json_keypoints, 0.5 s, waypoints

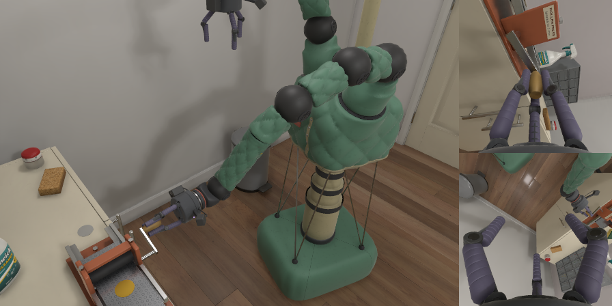R 493 42 443, 0 0 -100, 0 100 0, 102. L 811 280 51, 94 33 0, -8 21 97, 22. Camera 830 969 782, -28 -75 -59, -94 35 -1
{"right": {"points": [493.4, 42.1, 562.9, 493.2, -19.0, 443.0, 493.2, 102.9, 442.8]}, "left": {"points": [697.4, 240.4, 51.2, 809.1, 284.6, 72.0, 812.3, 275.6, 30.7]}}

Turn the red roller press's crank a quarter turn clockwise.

{"right": {"points": [493.6, 41.9, 562.8, 493.4, -19.2, 442.9, 493.5, 102.8, 442.8]}, "left": {"points": [698.0, 238.6, 34.9, 811.6, 277.4, 44.7, 811.6, 277.4, 24.7]}}
